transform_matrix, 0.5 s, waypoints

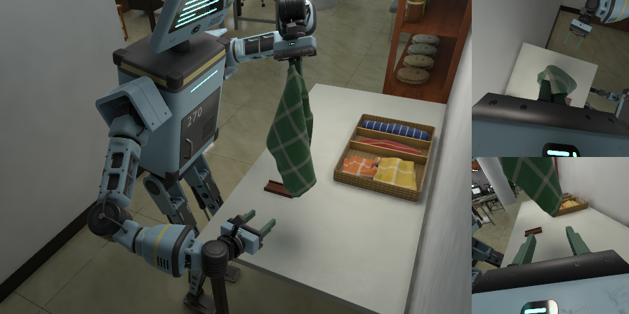R 464 -294 1013, 17 97 -16, 99 -16 4, 60. L 474 -61 1333, 27 -48 -84, -96 -14 -23, 2. Base. Camera 811 -992 1825, -41 69 -60, 88 47 -7
right matrix: -0.014 0.986 0.168 0.464 0.170 -0.163 0.972 -0.294 0.985 0.042 -0.165 1.013; gripper: 0.060
left matrix: 0.007 -0.964 0.267 0.474 -0.867 -0.139 -0.479 -0.061 0.498 -0.228 -0.837 1.333; gripper: 0.002
base: 0.000 0.000 0.000

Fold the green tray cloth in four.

left matrix: 0.006 -0.964 0.268 0.474 -0.867 -0.139 -0.479 -0.061 0.498 -0.229 -0.836 1.333; gripper: 0.000
